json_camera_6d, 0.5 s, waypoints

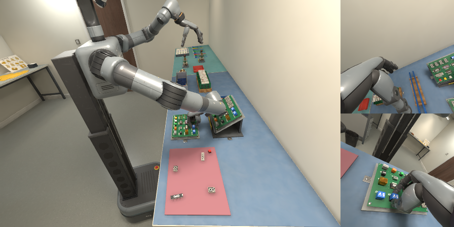R 146 73 960, 10 82 56, -89 -18 41, 2, tips 17 34 123, 25 60 125, 6 45 64, -14 42 56. L 132 -430 942, 12 82 56, -97 22 -11, 96, tips 17 13 122, 29 -106 123, 6 -107 125, -18 -107 121. Base. Camera 1509, -12 -82 -56
{"right": {"position": [0.146, 0.073, 0.960], "rotation": [-0.438, 0.540, -0.719, -0.894, -0.176, 0.413], "gripper": 0.002, "thumb": [0.017, 0.034, 0.123], "index": [0.025, 0.060, 0.125], "middle": [0.006, 0.045, 0.064], "ring": [-0.014, 0.042, 0.056]}, "left": {"position": [0.132, -0.430, 0.942], "rotation": [0.218, 0.524, -0.824, -0.968, 0.223, -0.114], "gripper": 0.096, "thumb": [0.017, 0.013, 0.122], "index": [0.029, -0.106, 0.123], "middle": [0.006, -0.107, 0.125], "ring": [-0.018, -0.107, 0.121]}, "base": [0.000, 0.000, 0.000]}

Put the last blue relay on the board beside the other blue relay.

{"right": {"position": [0.147, 0.078, 0.964], "rotation": [-0.443, 0.539, -0.717, -0.892, -0.181, 0.415], "gripper": 0.000, "thumb": [0.020, 0.044, 0.120], "index": [0.024, 0.049, 0.121], "middle": [0.006, 0.045, 0.064], "ring": [-0.013, 0.043, 0.056]}, "left": {"position": [0.132, -0.430, 0.941], "rotation": [0.218, 0.524, -0.824, -0.968, 0.223, -0.114], "gripper": 0.096, "thumb": [0.017, 0.013, 0.122], "index": [0.029, -0.106, 0.123], "middle": [0.006, -0.107, 0.125], "ring": [-0.018, -0.107, 0.121]}, "base": [0.000, 0.000, 0.000]}
